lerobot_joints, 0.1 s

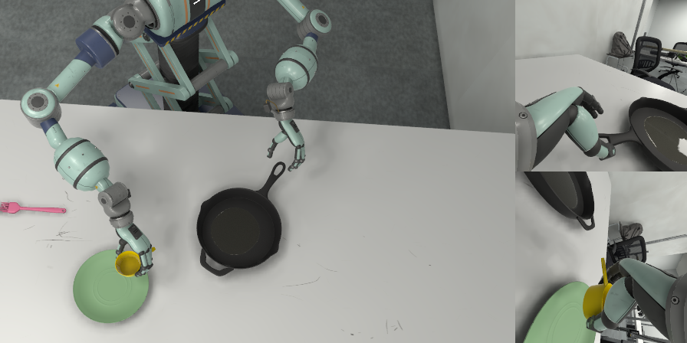R joints 54 83 -62 88 55 -38 -9, 565 -640 105, 20 -57 -80, 95 32 1, 60, tips 15 6 124, 21 81 125, 4 82 125, -12 82 121. L joints 66 17 -73 95 -152 66 -74, 622 -91 117, 16 -61 -78, -97 -25 0, 62, tips 15 -8 124, 21 -85 126, 4 -85 126, -12 -86 122. Torso joints 308. Camera 1009 -766 1685, -24 34 -91, 69 72 9
{"right_j1.pos": 54.3, "right_j2.pos": 83.0, "right_j3.pos": -62.1, "right_j4.pos": 88.2, "right_j5.pos": 54.6, "right_j6.pos": -37.8, "right_j7.pos": -9.3, "right_grip.pos": 63, "right_thumb_x.pos": 15.3, "right_thumb_y.pos": 6.3, "right_thumb_z.pos": 124.2, "right_index_x.pos": 20.9, "right_index_y.pos": 81.1, "right_index_z.pos": 125.4, "right_middle_x.pos": 4.0, "right_middle_y.pos": 82.2, "right_middle_z.pos": 124.9, "right_ring_x.pos": -12.3, "right_ring_y.pos": 82.3, "right_ring_z.pos": 121.2, "left_j1.pos": 66.3, "left_j2.pos": 16.9, "left_j3.pos": -73.3, "left_j4.pos": 94.8, "left_j5.pos": -151.8, "left_j6.pos": 65.8, "left_j7.pos": -74.5, "left_grip.pos": 64, "left_thumb_x.pos": 15.2, "left_thumb_y.pos": -8.2, "left_thumb_z.pos": 124.4, "left_index_x.pos": 21.0, "left_index_y.pos": -85.4, "left_index_z.pos": 125.6, "left_middle_x.pos": 3.6, "left_middle_y.pos": -84.9, "left_middle_z.pos": 125.6, "left_ring_x.pos": -12.4, "left_ring_y.pos": -86.0, "left_ring_z.pos": 121.9, "t1.pos": 308.4}

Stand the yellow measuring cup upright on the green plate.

{"right_j1.pos": 51.5, "right_j2.pos": 83.0, "right_j3.pos": -63.2, "right_j4.pos": 82.6, "right_j5.pos": 53.2, "right_j6.pos": -32.3, "right_j7.pos": -10.5, "right_grip.pos": 47, "right_thumb_x.pos": 13.7, "right_thumb_y.pos": 21.4, "right_thumb_z.pos": 123.3, "right_index_x.pos": 20.6, "right_index_y.pos": 77.2, "right_index_z.pos": 124.8, "right_middle_x.pos": 4.3, "right_middle_y.pos": 74.5, "right_middle_z.pos": 123.4, "right_ring_x.pos": -11.9, "right_ring_y.pos": 78.6, "right_ring_z.pos": 120.8, "left_j1.pos": 69.3, "left_j2.pos": 19.3, "left_j3.pos": -71.6, "left_j4.pos": 98.3, "left_j5.pos": -147.5, "left_j6.pos": 68.4, "left_j7.pos": -75.8, "left_grip.pos": 65, "left_thumb_x.pos": 15.4, "left_thumb_y.pos": -8.1, "left_thumb_z.pos": 124.4, "left_index_x.pos": 21.0, "left_index_y.pos": -85.6, "left_index_z.pos": 125.6, "left_middle_x.pos": 3.6, "left_middle_y.pos": -84.7, "left_middle_z.pos": 125.7, "left_ring_x.pos": -12.4, "left_ring_y.pos": -86.1, "left_ring_z.pos": 121.9, "t1.pos": 308.3}
